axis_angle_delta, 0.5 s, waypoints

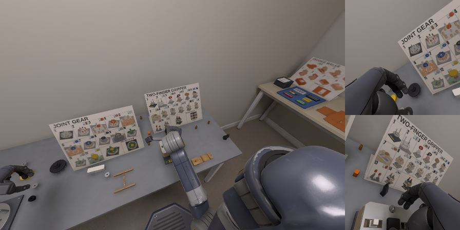R 449 -142 155, 10 -4 -99, 92 -37 11, 46, tips 18 15 125, 24 77 126, 6 76 126, -10 40 66, -21 39 60. L 405 439 252, 17 3 -98, -97 -18 -17, 25, tips 15 -27 125, 24 -67 126, 6 -67 126, -10 -41 66, -22 -39 60. Base. Head -20 46. Camera 108 -25 726, 65 -24 -72, -34 -94 0

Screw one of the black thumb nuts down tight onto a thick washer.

right position: -1.9 -1.5 0.1; rotation: -0.03 -0.04 1.00 13.3; gripper: 4.3; thumb: -0.6 0.3 -0.1; index: 0.0 0.0 0.0; middle: 0.0 0.0 0.0; ring: 0.0 0.0 0.0; little: 0.0 0.1 0.0
left position: 0.0 -0.1 0.0; gripper: 2.5; thumb: -0.1 0.0 0.0; middle: 0.0 0.0 0.0; ring: 0.0 0.0 0.0; little: 0.0 0.0 0.0
base: 0.0 0.0 0.0
